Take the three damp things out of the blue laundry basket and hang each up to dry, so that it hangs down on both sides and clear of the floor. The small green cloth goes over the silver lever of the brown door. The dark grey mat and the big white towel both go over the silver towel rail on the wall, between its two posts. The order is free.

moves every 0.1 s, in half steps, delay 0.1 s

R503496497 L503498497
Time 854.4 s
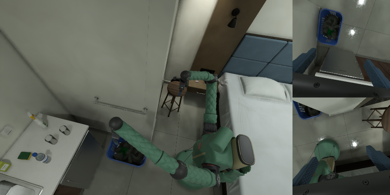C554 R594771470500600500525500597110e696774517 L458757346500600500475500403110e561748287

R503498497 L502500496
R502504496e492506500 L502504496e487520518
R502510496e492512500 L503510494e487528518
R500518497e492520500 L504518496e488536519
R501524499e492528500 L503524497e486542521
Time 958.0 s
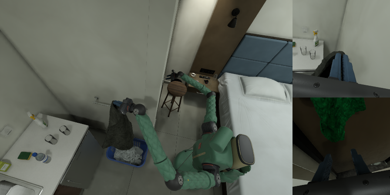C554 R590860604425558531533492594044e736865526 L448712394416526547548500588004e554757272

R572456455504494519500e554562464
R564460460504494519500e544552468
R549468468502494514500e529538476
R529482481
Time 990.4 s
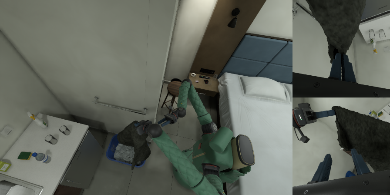C554 R532753367413502451464565567044e622782504 L488732360446567551422482440004e604728243

R442494453498518486500e442460434
R449496463499512490500
R457498474500506494500
R465500483
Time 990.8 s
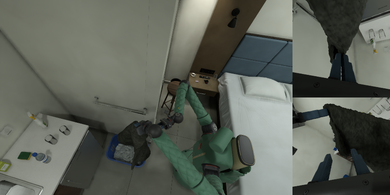C554 R519752358409510461478568570044e613775493 L488732359446567551422482440004e604727243

R467498485 L506492503
R468500483e471506478
R469500485e474506481
R475500488e475508485
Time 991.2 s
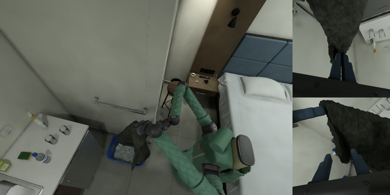C554 R511753354409511461478568570044e608775488 L488732360446567551422482440004e604728243

R479500489e476510486 L504492499
R490498495
hold
R504496502
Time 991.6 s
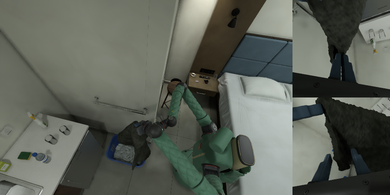C554 R507754353409511461478568570044e605775487 L488732359446567551422482440004e604728243

hold
hold
hold
hold
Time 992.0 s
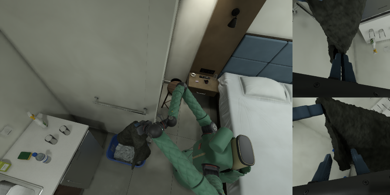C554 R507754353409511461478568570044e605775487 L488732360446567551422482440004e604728243

R504496502
hold
hold
hold
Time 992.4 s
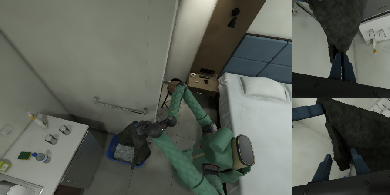C554 R507753353409511461478568570044e606775487 L488732360446567551422482440004e604728243

hold
hold
hold
hold
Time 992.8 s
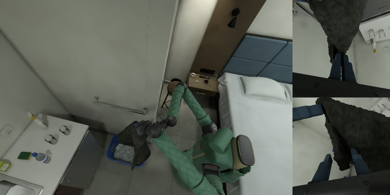C554 R507753353408511461478568570044e606775487 L488732360446567551422482440004e604728243

hold
hold
hold
hold
